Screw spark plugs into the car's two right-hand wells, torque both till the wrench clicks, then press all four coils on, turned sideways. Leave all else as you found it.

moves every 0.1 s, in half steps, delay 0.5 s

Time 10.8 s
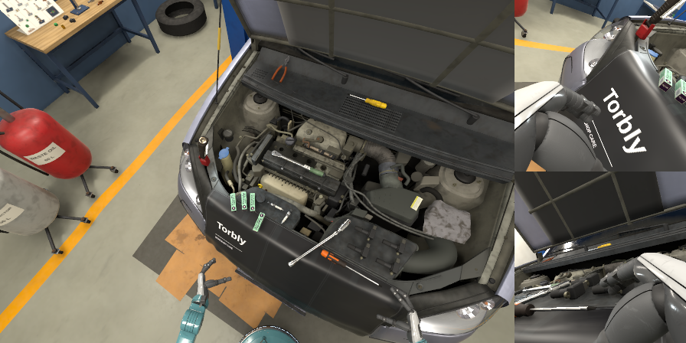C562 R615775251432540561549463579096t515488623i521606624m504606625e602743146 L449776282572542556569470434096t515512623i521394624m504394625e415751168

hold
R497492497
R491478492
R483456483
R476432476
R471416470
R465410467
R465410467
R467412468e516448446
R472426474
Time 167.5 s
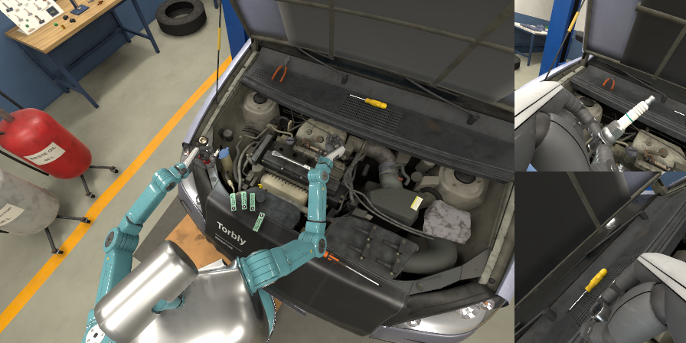C562 R578732420491509599600500509003t516534624i516560625m507544572e545752303 L450709382587546515513506401002t518466606i519443607m507455563e367717300

hold
R498506501499500498500m500500501
R500516503495500497500
R500528503490500495500
R501538504488502492500 Lt501493497i501506497
R501544504485502492500e504496499
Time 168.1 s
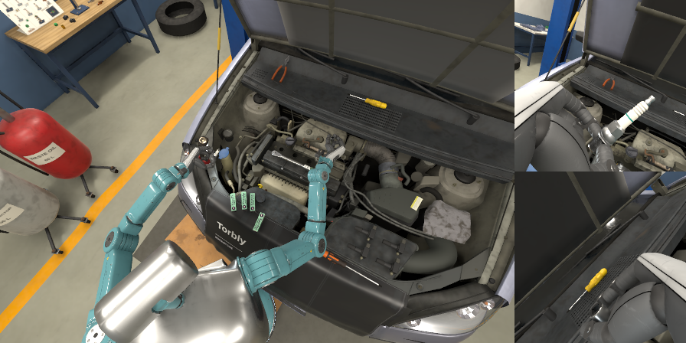C562 R578732421491509599600500509003t516534624i516560625m507544573e545752304 L450709382587546515513506401002t518466606i519443607m507455563e367717300

R498546504484500490500
R496546501480498486500
R493548498476496484500
R490546495473494481500
R488544495473494478500
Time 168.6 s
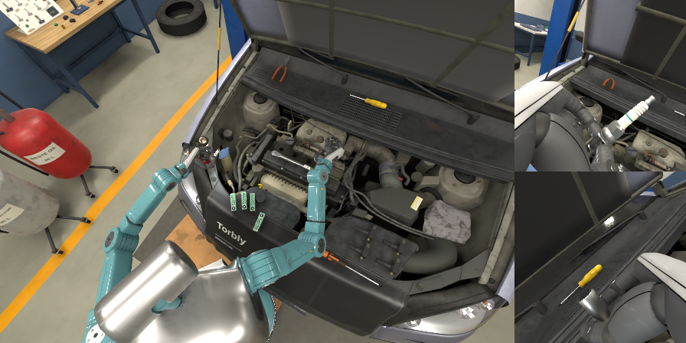C562 R578739421493517598600496508003t516534624i516560625m507544574e545752304 L450709382587546515513506401002t518466606i519443607m507455563e367717300

R482542492476494479500
R481538490480494480500e512492487
R476534484488494484500
R470530481497494487500
R466528479502494490500
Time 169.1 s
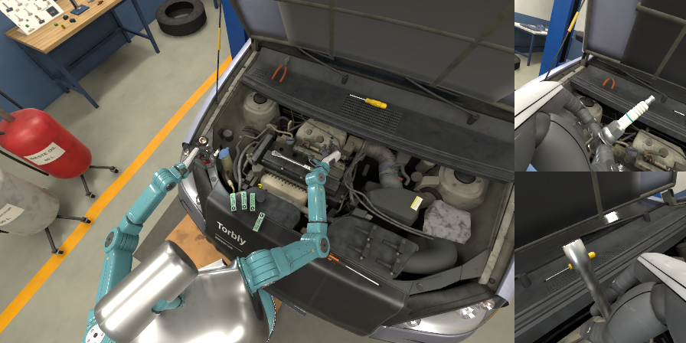C562 R576752421494537593598484513003t516534624i516560625m507544574e548750302 L450709382587546515513506401002t518466607i519443607m507455563e367717300

R467524481503494492500
R474518486503496495500
R481512490503498497500
hold
R499502498502500499500
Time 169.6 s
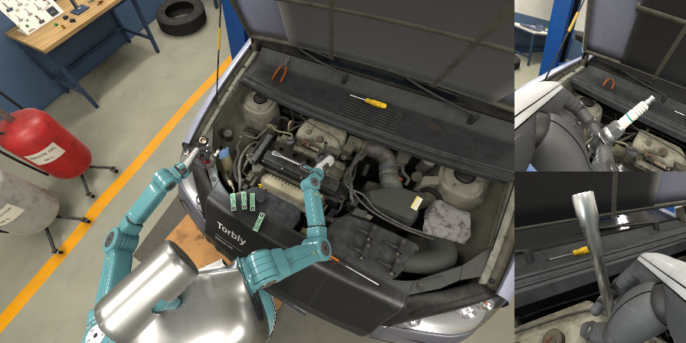C562 R570762417496548587593471521003t516534624i516560625m507544574e549751298 L450709382587546515513506401002t518466607i519443607m507455563e367717300

hold
hold
Rt499502500i500497500
Rt500505500i501495500
Ri501495500
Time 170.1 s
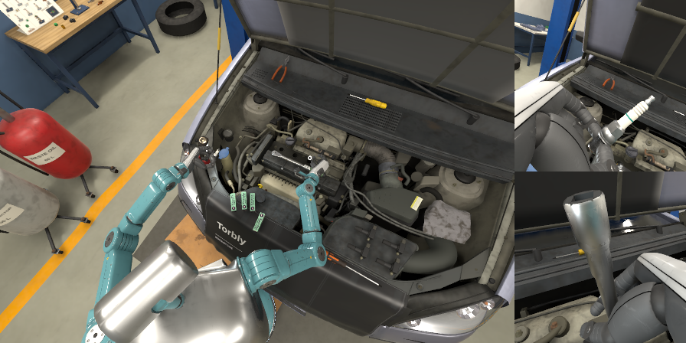C562 R565765414496547588592467522003t516534624i516560625m507544574e545756294 L450709382587546515513506401002t518466607i519443607m507455563e367717300

Rt500499500i501495500
Ri500495500
Rt500503499i500498499
Rt501508498i501495497m500500498
Rt501512497i502492496m500500497
Ri501494496m500500497
